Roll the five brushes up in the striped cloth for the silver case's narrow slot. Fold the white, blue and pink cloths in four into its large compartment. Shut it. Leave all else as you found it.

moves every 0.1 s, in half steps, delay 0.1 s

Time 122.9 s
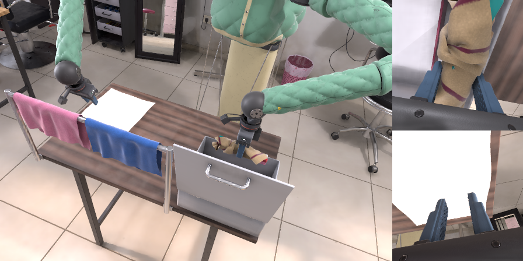C544 R410699492515590540406500535030e399584581 L562688424500600500535500594042e677580430

hold
hold
hold
hold
hold
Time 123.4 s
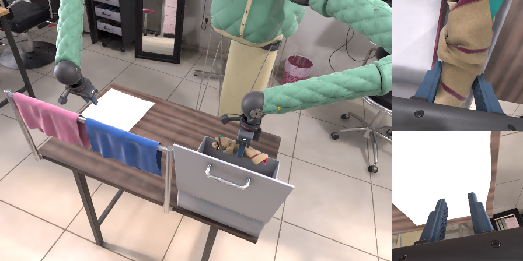C544 R410699492515590540406500535030e399584581 L562688424500600500535500594042e677580430

hold
hold
hold
hold
hold
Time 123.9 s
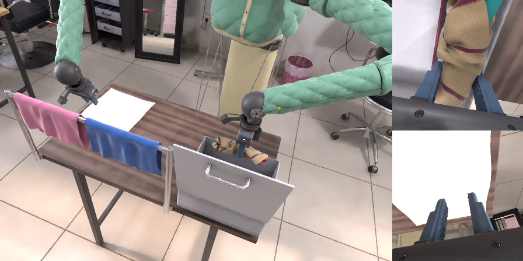C544 R410699492515590540406500535030e399584581 L562688424500600500535500594042e677580430

hold
hold
hold
hold
hold
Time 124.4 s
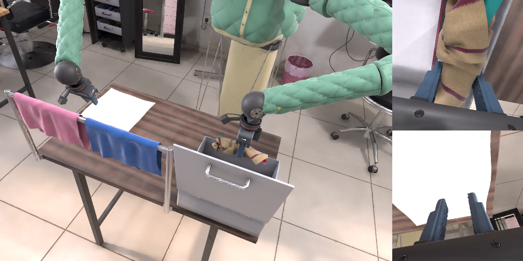C544 R410699492515590540406500535030e399584581 L562688424500600500535500594042e677580430

hold
hold
hold
hold
hold
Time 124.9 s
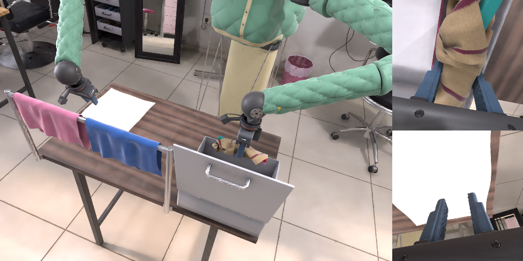C544 R410699492515590540406500535030e399584581 L562688424500600500535500594042e677580430

hold
hold
hold
hold
hold
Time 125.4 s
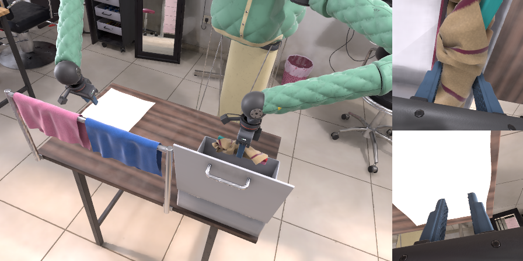C544 R410699492515590540406500535030e399584581 L562688424500600500535500594042e677580430

hold
hold
hold
hold
hold
